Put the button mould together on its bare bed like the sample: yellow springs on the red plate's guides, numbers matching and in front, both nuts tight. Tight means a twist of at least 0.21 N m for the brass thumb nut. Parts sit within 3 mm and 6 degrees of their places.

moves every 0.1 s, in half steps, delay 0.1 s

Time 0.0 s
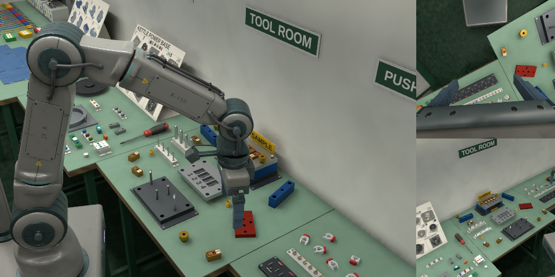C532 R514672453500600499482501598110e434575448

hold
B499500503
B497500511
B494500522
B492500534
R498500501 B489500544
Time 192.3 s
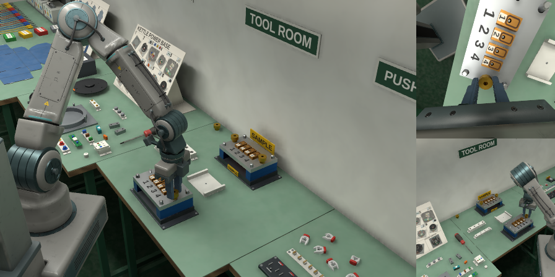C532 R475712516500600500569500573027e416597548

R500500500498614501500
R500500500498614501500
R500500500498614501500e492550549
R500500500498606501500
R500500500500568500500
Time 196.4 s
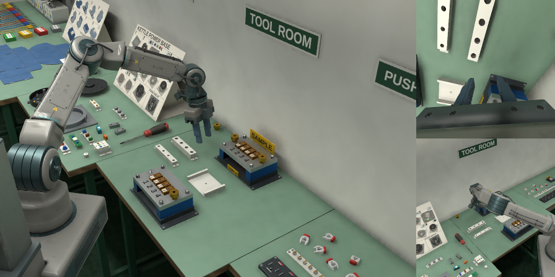C532 R498715600518598490543501590044e411630574

R533518608500422493500
R531520610502422492500
R530518608503424491500
R528520602504428492500
R526522591504436495500
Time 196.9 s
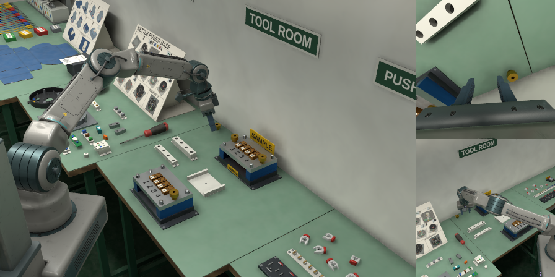C532 R506720630527596507472501596044e424643574

R520520564504454495500
R512516538503472498500
R504508517
R502504503502498499500
R500502500502500499500
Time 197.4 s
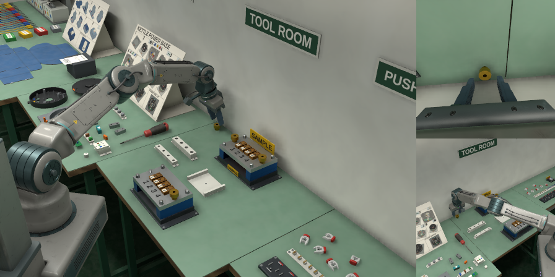C532 R509724642525595516445500583044e432651573

hold
hold
R503508501
R503514501
R503520501
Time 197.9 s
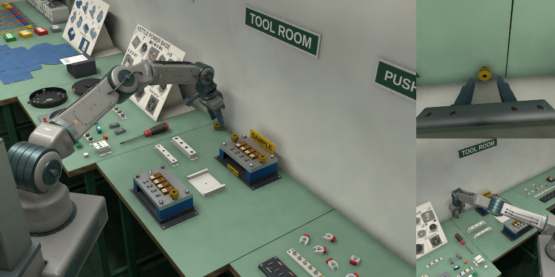C532 R509725643525595517444500583044e433652573

R502518499
R500514500
R500508500
hold
hold
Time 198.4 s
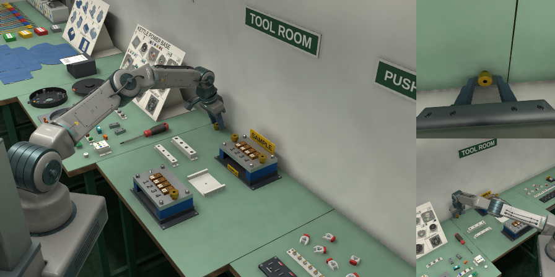C532 R510729643525595517444500583044e433654573

R500500500500500500460
R500500500500500500460
R500500500500500500461
hold
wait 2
R495490489500494500500
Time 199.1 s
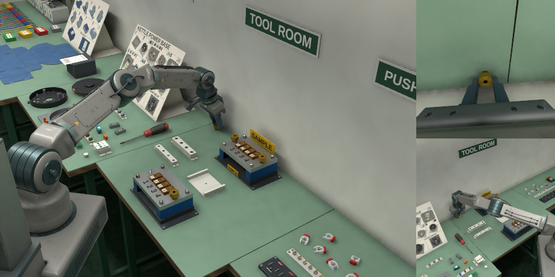C532 R510729643525595517444500583027e433654573

R486480476500486500500
R471470454500474500500e456412499
R459470433500462500500e454390486
R449468418500454500500
R444472410498452501500
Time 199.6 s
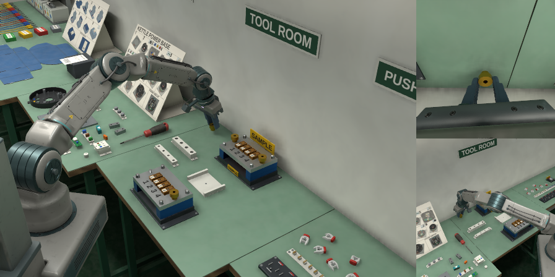C532 R503723631521595523427500568027e424629570

R444474407497450499500
R442476409498448501500
R442474409498448501500
R444476407498448501500
R443478406500448500500
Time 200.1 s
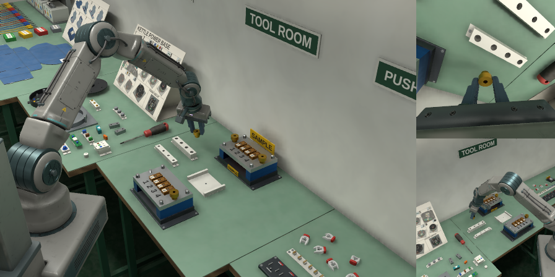C532 R488716607508595530404500527027e425603550

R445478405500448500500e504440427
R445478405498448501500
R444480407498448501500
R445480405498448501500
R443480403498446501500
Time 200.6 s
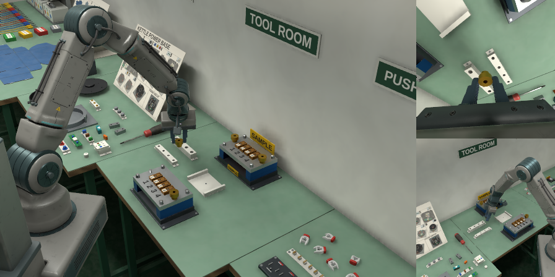C532 R472710582494595530402500479027e425589531

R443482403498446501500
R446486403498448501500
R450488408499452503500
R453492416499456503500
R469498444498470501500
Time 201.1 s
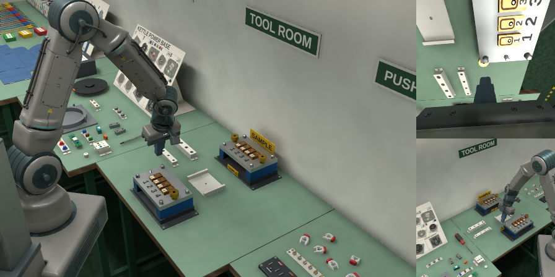C532 R457706557480595524423500437000e421581515

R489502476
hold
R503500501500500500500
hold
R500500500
